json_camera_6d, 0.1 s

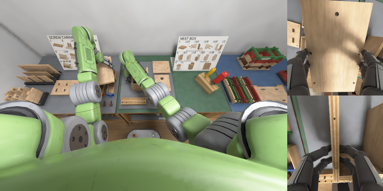R -95 -129 819, 3 41 91, 100 -2 -2, 8, tips 19 -11 145, 18 12 145, -18 12 146, -18 -11 145. L -302 -195 709, 1 41 91, 96 -25 10, 126, tips 19 75 146, 18 -74 146, -18 -75 145, -18 75 146. Base. Head 0 65. Camera 786, 0 -42 -91
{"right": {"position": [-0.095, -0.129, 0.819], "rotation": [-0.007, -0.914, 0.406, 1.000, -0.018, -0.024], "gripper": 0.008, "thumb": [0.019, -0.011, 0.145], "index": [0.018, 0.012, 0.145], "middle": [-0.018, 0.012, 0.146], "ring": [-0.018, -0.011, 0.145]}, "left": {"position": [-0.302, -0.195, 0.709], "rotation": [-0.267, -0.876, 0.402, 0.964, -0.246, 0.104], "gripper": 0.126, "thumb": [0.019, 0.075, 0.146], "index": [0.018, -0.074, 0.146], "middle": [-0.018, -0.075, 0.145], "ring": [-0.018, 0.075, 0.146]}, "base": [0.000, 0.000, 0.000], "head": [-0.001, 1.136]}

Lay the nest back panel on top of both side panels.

{"right": {"position": [-0.095, -0.129, 0.819], "rotation": [-0.007, -0.915, 0.403, 1.000, -0.018, -0.025], "gripper": 0.000, "thumb": [0.019, -0.002, 0.141], "index": [0.018, -0.005, 0.137], "middle": [-0.018, -0.004, 0.139], "ring": [-0.018, 0.004, 0.138]}, "left": {"position": [-0.302, -0.195, 0.708], "rotation": [-0.266, -0.876, 0.401, 0.964, -0.245, 0.104], "gripper": 0.118, "thumb": [0.018, 0.027, 0.150], "index": [0.019, 0.001, 0.143], "middle": [-0.017, 0.000, 0.142], "ring": [-0.017, 0.001, 0.143]}, "base": [0.000, 0.000, 0.000], "head": [0.000, 1.135]}
